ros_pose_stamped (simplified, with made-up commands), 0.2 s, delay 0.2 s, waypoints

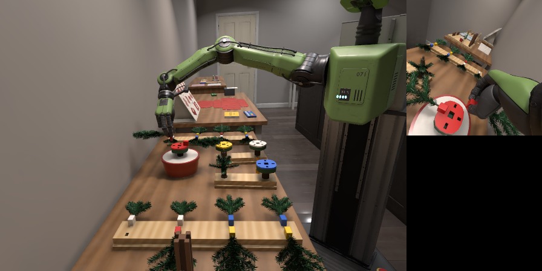R 491 -508 898, 2 10 -99, 77 64 8, 9, tips 14 34 124, 23 58 125, 7 59 125, -10 43 55. Base. Camera 965 209 1170, -64 -70 -32, -73 68 -5
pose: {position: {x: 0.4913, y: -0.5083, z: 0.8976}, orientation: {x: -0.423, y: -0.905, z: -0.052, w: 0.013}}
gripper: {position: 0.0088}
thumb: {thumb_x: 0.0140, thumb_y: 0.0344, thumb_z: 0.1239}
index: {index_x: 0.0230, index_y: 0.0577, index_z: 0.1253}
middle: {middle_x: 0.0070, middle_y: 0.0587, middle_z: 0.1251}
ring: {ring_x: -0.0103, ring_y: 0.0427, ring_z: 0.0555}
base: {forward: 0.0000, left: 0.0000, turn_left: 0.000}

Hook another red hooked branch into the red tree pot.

pose: {position: {x: 0.4903, y: -0.5211, z: 0.8936}, orientation: {x: -0.407, y: -0.912, z: -0.043, w: -0.014}}
gripper: {position: 0.0000}
thumb: {thumb_x: 0.0170, thumb_y: 0.0524, thumb_z: 0.1179}
index: {index_x: 0.0215, index_y: 0.0480, index_z: 0.1218}
middle: {middle_x: 0.0062, middle_y: 0.0504, middle_z: 0.1211}
ring: {ring_x: -0.0103, ring_y: 0.0419, ring_z: 0.0559}
base: {forward: -0.0001, left: 0.0000, turn_left: 0.001}
